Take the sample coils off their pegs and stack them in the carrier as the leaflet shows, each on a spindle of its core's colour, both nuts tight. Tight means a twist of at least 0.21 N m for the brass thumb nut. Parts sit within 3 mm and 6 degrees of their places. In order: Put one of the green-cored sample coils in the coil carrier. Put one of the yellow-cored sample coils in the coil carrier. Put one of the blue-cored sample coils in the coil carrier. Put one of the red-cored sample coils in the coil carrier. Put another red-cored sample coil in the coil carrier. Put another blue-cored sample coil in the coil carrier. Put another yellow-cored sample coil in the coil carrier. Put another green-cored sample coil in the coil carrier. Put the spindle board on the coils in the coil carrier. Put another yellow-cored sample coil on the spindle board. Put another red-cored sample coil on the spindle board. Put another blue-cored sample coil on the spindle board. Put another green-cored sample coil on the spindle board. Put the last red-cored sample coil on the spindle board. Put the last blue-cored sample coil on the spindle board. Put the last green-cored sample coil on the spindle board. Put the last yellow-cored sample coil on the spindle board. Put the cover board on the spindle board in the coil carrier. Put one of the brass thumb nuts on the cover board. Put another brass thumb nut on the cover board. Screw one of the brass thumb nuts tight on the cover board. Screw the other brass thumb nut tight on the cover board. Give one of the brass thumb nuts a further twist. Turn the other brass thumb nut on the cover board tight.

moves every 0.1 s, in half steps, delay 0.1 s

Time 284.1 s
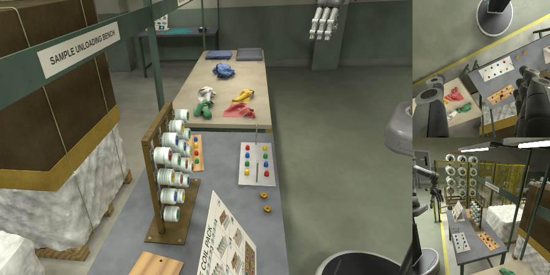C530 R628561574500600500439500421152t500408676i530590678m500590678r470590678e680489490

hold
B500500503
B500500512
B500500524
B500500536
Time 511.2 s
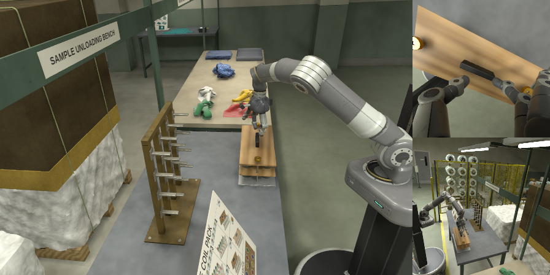C530 R559671570500600500472500596049t500462675i530621660m500535678r470625657e583575480

hold
hold
hold
Ri500503497m500501501
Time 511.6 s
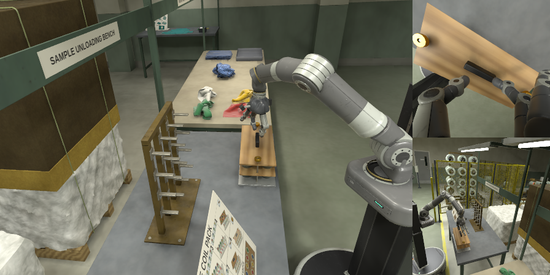C530 R558671569500600500467500595049t500462675i530621660m500535678r470625657e584573478

Rt500494503i500500499m500506503r500497503
Rt500478506i500491507m500521505r500487510
Rt500462505i500481513m500540503r500479515
Rt500454498i500476513m500544498r500473516
Rt500467496i500482508m500530496r500477512
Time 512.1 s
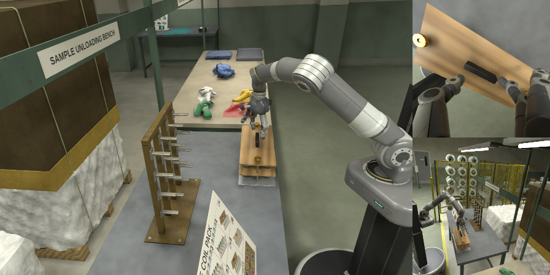C530 R558671569500600500468500595075t500450680i530613667m500548682r470617663e584573478

Rt500481496m500518496
Rt500489497
Rt500492497
R501498498500498500500t500499498i500497500m500499499r500497500
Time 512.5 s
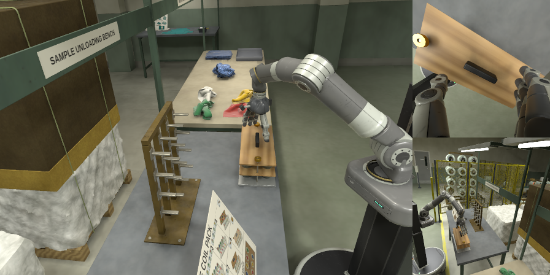C530 R558671569500600500468500595152t500411678i530591678m500589679r470591678e584573478

R501492492500488500500t500509499i500488500m500489499r500489500
R502484479500472500500t500511499i500487500m500489499r500488500
R507472455500450500500t500511500i500488500m500489500r500489500
R510464426500432500500t500509500i500488500m500488500r500489500
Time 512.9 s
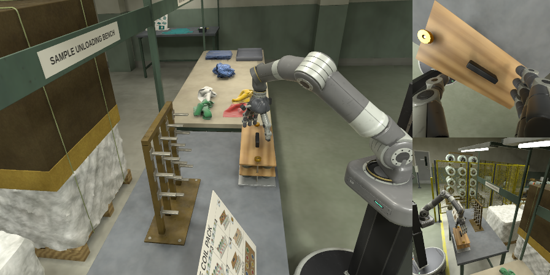C530 R558669567500600500458500591141t500416676i530580678m500580678r470581678e586570477

R512462407500416500500t500507500i500488500m500488500r500489500
R512464398499404497500t500506500i500488500m500488500r500489500e587432455
R507472403499400497500t500506499i500488500m500488500r500489500e587442466
R502478409498398499500t500507499i500488500m500488500r500488500e585450480
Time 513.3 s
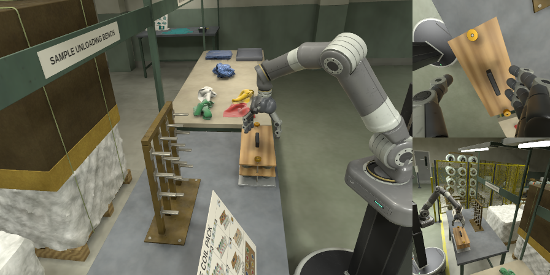C530 R560661548500600500413500549118t500425676i530566678m500567678r470568678e603555467

R500484419498398499500t500508500i500488500m500488500r500488500
R499490432499400497500t500510500i500488500m500488500r500488500
R493498445499398497500t500510500i500488500m500488500r500488500
R489504456498400499500t500511500i500488500m500488500r500488500
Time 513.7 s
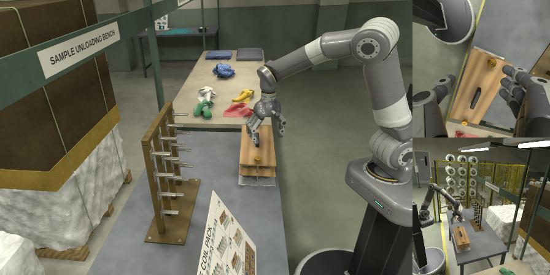C530 R561658531500600500402500482098t500432676i530553678m500554678r470555678e621546464

R488514468498400499500t500511500i500495500m500495500r500489500
R485520480500400500500t500511500i500495500m500495500r500495500
R481530494500402500500t500510500m500496500r500496500
R478538506500404500500t500511500e465514511
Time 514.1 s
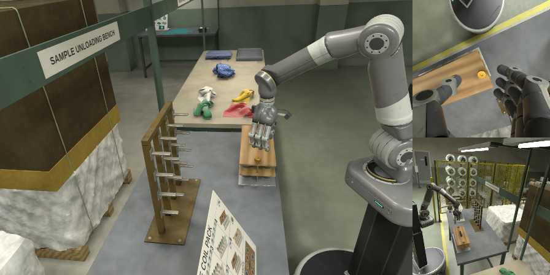C530 R558660522500600500451500413074t500446676i530542678m500543678r470541678e624544466

R478550515499410502500t500501500m500499500e457518514
R479560517499418502500t500507499i500495499m500495499r500495499
R487556514500442500500t500505500i500499500m500499500r500499500
R495546507500472500500
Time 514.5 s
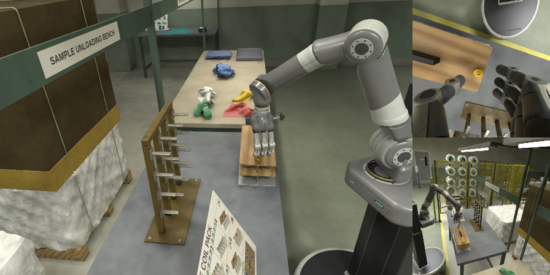C530 R553669524500600500511500401064t500453676i530539678m500540678r470539678e615548470

R499526502501492503500t500503500i500500501m500500501r500501500
R502510501501498503500t500502500i500501500m500501500r500501500e505500509
Ri500501500r500501500
hold
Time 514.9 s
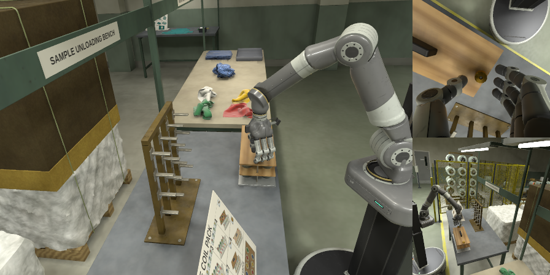C530 R552678526500600500532500405057t500458676i530538678m500538678r470538678e612550473

Rt500502500i500498500m500498500r500498500
R500506500500502500500t500510500i500489500m500489500r500490500
R500516500500504500500t500512500i500488500m500488500r500488500
R500522500500504500500t500512500i500488500m500488500r500488500e493504512
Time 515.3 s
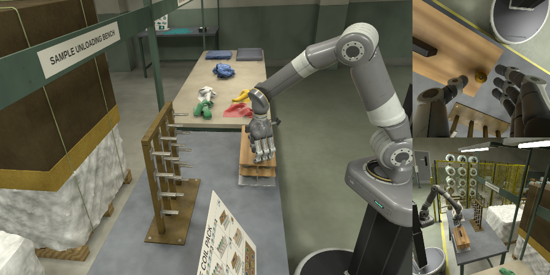C530 R552678526500600500531500405055t500459676i530538678m500538678r470538678e612550473

R500522500500504500500t500512500i500488500m500488500r500488500e495504515
R501514503500504500500t500502500i500499500m500499500r500499500e495504511
R500508500500504500500t500507498i500497499m500497499r500498499
R499504502497504501500t500514495i500495498m500492497r500495498
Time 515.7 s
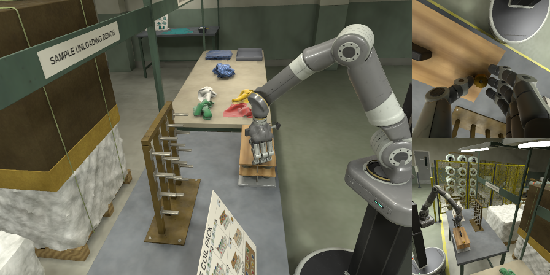C530 R552683526500600500528500404029t500473676i530522678m500525679r470522678e610551475

R499502502494504499500t500521491i500490496m500487495r500490496
R498500504493504497500t500519492m500487496
R499500502494504498500t500519493i500492498m500484495r500493498
R499500502494504499500t500517494m500482495
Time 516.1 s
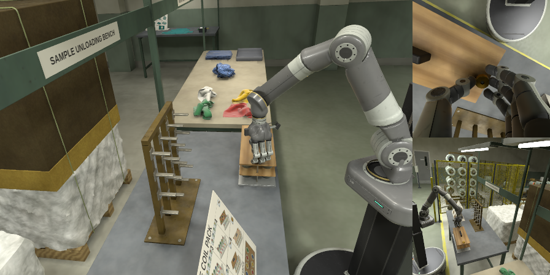C530 R552683527501600497525496403026t500478674i530515675m500527678r470516675e609553477

R499500502492504499500i500497500m500481495
R499500502494528499500m500479494r500498500e504500517
R503500499498564499500t500515495
R505500498500586500500t500513495
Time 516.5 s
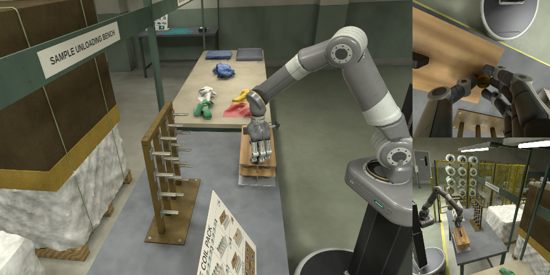C530 R552683527502600492520492402025t500479674i530511674m500528679r470512674e608553480

R503500497502598501500t500512496r500500501
R503500497500604500500t500511496i500501501m500479494r500501501
R503500497500606500500m500480494
R502500496500604500500t500510497i500501501r500501501
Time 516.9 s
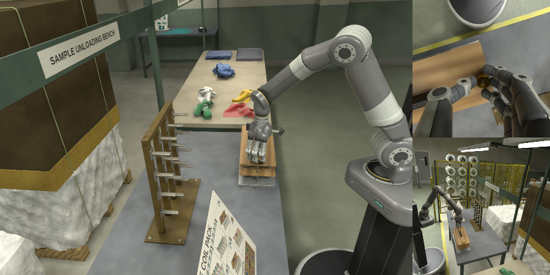C530 R553683527495600493445491417025t500479674i530511675m500528679r470511675e609552476

R502500496500604500500t500509497i500501500m500482494e492500457
R502502496500604500500t500509497i500501500r500502500
R500502496500604500500t500508497i500502500m500483495
R500502496500602500500t500508498m500482495r500502500
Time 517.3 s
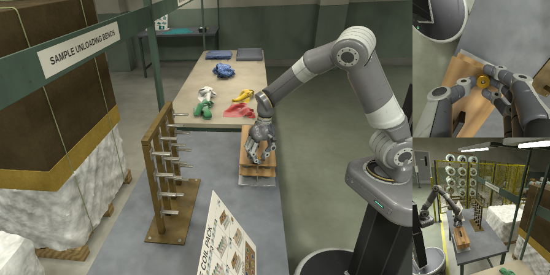C530 R553683526491600498402491481026t500478675i530512675m500527679r470513676e607552468

R499502497501602498500e475518443
R497502497501604498500t500509497i500499500r500499500
R497502497500606500500
R497502497500608500500e457540433
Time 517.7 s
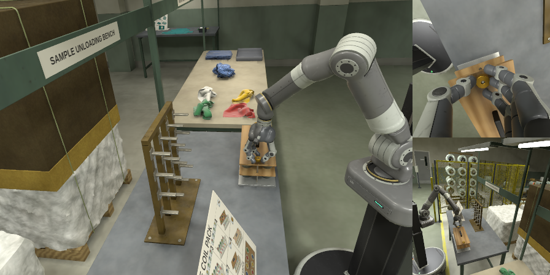C530 R553683525493600505418492557026t500478675i530514675m500527679r470514676e602556456

R496502498500608500500
R496502498501608498500
R497502501500608500500
R496502500500608500500t500508498i500501501r500501501e446574448
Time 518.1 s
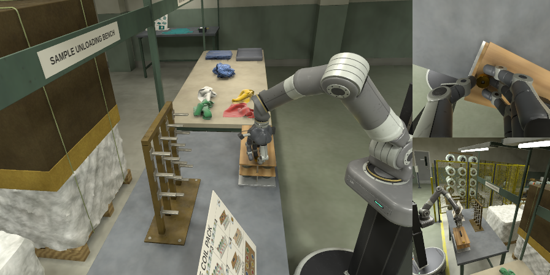C530 R552683525499600508487492599026t500478675i530512675m500527679r470513675e592566442

R497502503500608500500
R497502503500608500500
R498502504500610500500t500508498m500484495r500501500
R498502504498608499500t500507498i500501500m500486496
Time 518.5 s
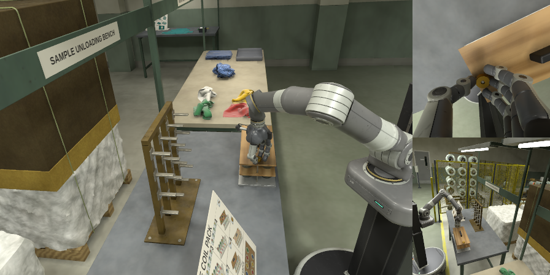C530 R551683525505600507565492576026t500478675i530514676m500527679r470514676e581582433

R498502504498608499500m500485495
R498502506500608500500t500506498r500501500e464568502
R500502504500610500500m500484495
R500502504498608499500
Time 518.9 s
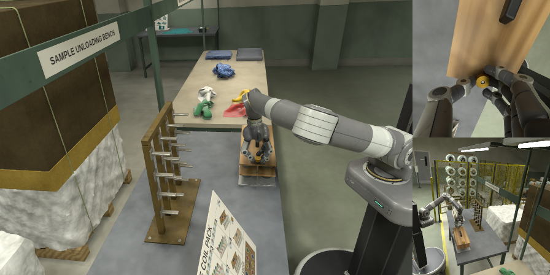C530 R551683526508600501599492513026t500477676i530514676m500527679r470514676e573597432

R502502505498608499500e472562514
R502502505500608500500
R503502503500608500500
R505502504497608501500
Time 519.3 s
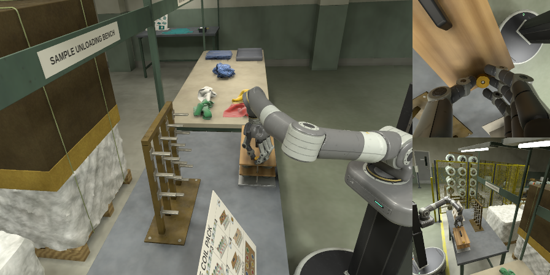C530 R551683527506600495569492428026t500477675i530514676m500527679r470515676e567611434

R505502504497600501500t500507498m500483494
R504502502500590500500e487572505
R504502502500574500500
R502502501498540499500
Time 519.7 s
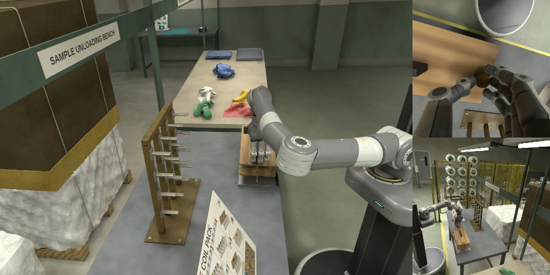C530 R552683527500600492499492400026t500477675i530514676m500527679r470515676e564625435

R501502503498512499500
hold
hold
R500500500504498500500t500505499m500489497
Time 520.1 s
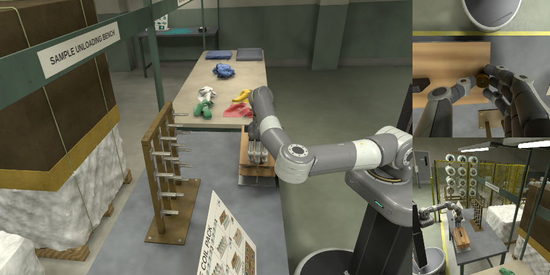C530 R552683527499600492480492402026t500477675i530514676m500527679r470515676e564629435

R500498496509498500500t500501500m500497500
R499498493510498498500t500499500i500501500m500501500r500501500
R499498493510490498500t500498499i500503500m500503500r500503500
R500496496506452501500t500498499i500504500m500504500r500504500
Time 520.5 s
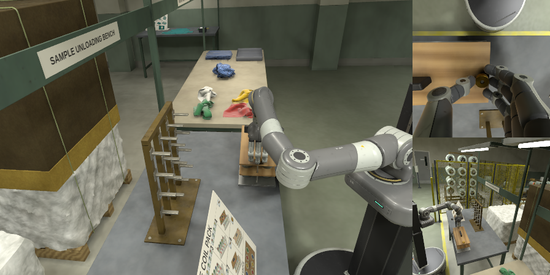C530 R552683526499600497480497402028t500475676i530515676m500527679r470515676e564632432

R501494498502412501500t500496499i500508500m500506499r500508500
R502490501500392500500t500492499i500513501m500506499r500512501e511428490
R502490501501388498500t500491500i500512502m500502499r500511502
R501494498501390498500t500495500r500508501
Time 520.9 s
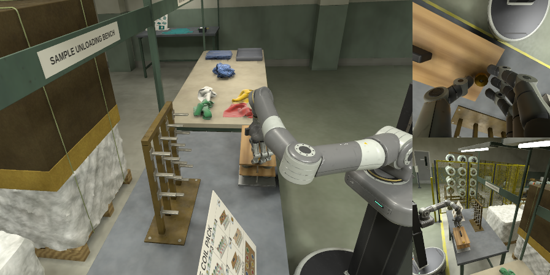C530 R552682526499600500535500406039t500470675i530523677m500533679r470523676e566623429

R500496500500392500500i500504501m500498500r500504501
R502498501502392501500t500501500
R502498501502392501500
R500498500500392500500i500501500r500501500e524432510
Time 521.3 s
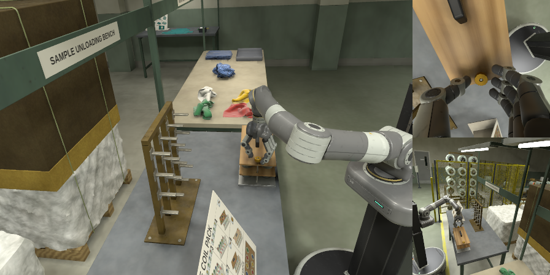C530 R552681526500600499589500455044t500466675i530530678m500533678r470530678e571605429

R500500500500392500500
R500500500502392501500
R500498500502392501500
R500498500500392500500
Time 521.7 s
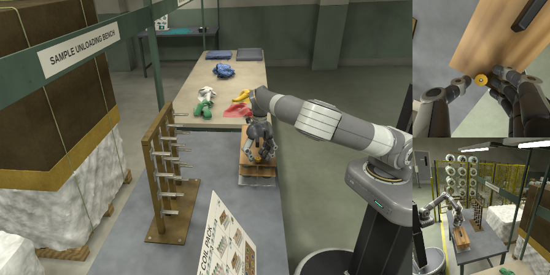C530 R552681526500600500589500546042t500466675i530531678m500532678r470531678e577589433

R499500502500392500500e534438532
R500500500502392501500
R501498498502394501500
R500498500500394500500
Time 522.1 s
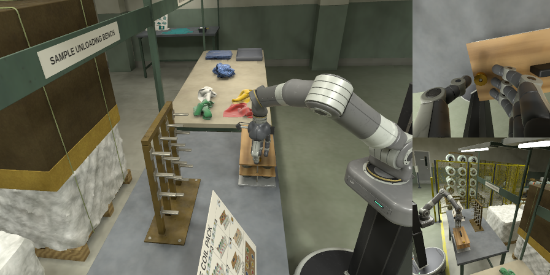C530 R552681526500600500525500597042t500466675i530531678m500532678r470532678e585575441

R499500502500392500500e534454543
R500500500500392500500
R501498498501392498500
R500498500502392501500
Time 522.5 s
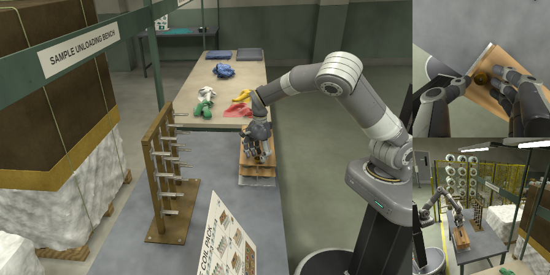C530 R552681526500600500445500584042t500466675i530531678m500532678r470532678e593564450

R500498500500392500500
R500500500500394500500e527478538
R500500500500394500500
R501500498500392500500
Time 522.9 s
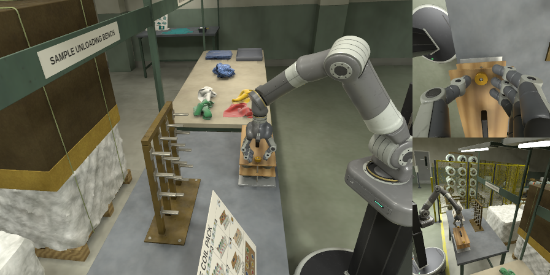C530 R552681526500600500401500515042t500466675i530531678m500532678r470532678e601557460

R500498500500392500500
R500498500500392500500e520488528
R500500500500392500500
R500506500500392500500
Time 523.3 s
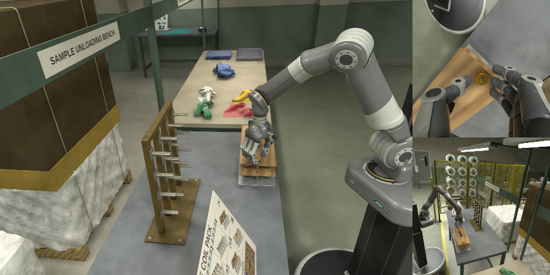C530 R552681526500600500423500437042t500466675i530531678m500532678r470532678e606553468

R502510501500392500500
R500510500500392500500
R501508498500400500500
R501504498500438500500
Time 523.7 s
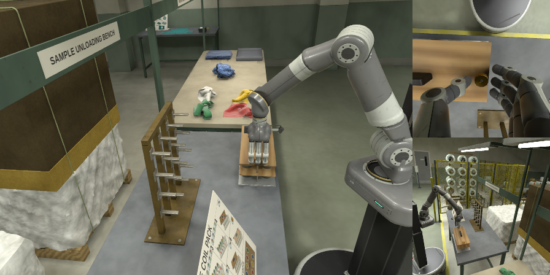C530 R552683526500600500495500400042t500466675i530531678m500532678r470532678e610552475

hold
R500500500
hold
Rt500503500i500496500m500495500r500496500
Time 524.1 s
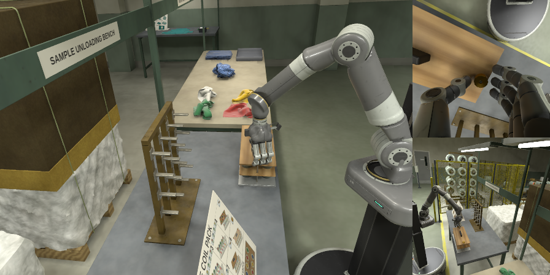C530 R552683526500600500523500403042t500466675i530531678m500532678r470532678e611551477

R499500502498502499500t500511500i500488500m500487500r500488500
R497502501494502499500i500488500
R498502504492504499500t500510501i500494500m500494500r500495500
R499502506492504499500t500499500m500497499r500499500
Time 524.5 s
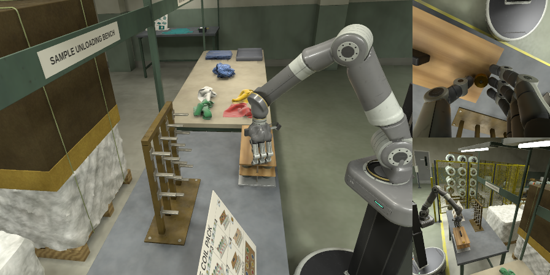C530 R552683526500600498522498402028t500473676i530523678m500524679r470523678e610552477

R498504504492504499500t500507498i500497499m500491497r500497499e487508505
R498502504494512499500t500514494i500493497m500486495r500493497
R500502504496550498500t500518493i500491497m500485495r500491497
R505502504498588499500t500516494
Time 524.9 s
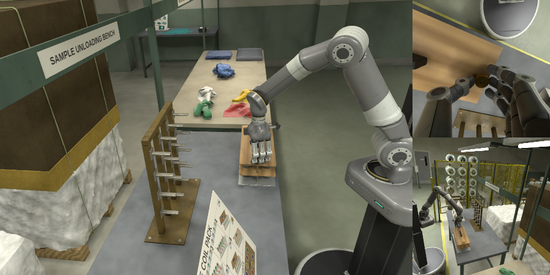C530 R552683527501600492516492402027t500476676i530518677m500526679r470519677e608553479

R504500500500606500500i500495499m500481495r500495499
R506500496502608501500m500480494
R504500495500606500500t500512496i500499500r500499500e499496462
R504500495500606500500t500511497m500481495
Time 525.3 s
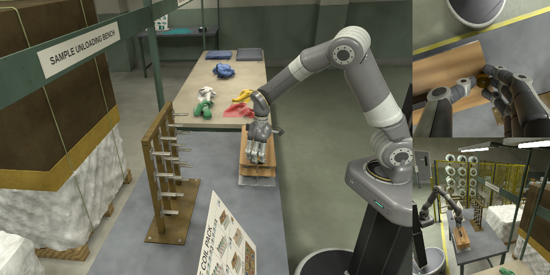C530 R553684527495600493445492417026t500478675i530511675m500527679r470512675e608553475

R502500494500604500500t500510497i500501501r500501501
R502500494500602500500t500510497i500502501m500483495r500502501
R502502494501602498500t500509497m500485496e481510448
R501502494501604498500t500508497i500502500m500486496r500502500
